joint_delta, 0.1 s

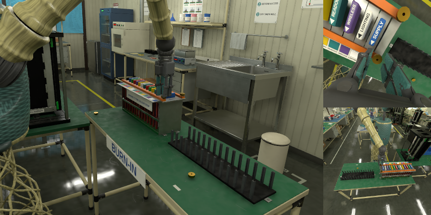R joints 141 23 18 107 -43 -46 32, 724 -242 228, 1 -1 -100, 2 -100 1, 32. Torso joints 671. Base. Camera -84 -1080 538, 65 69 -32, 73 -68 4

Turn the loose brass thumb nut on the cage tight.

R480549551498433458256500
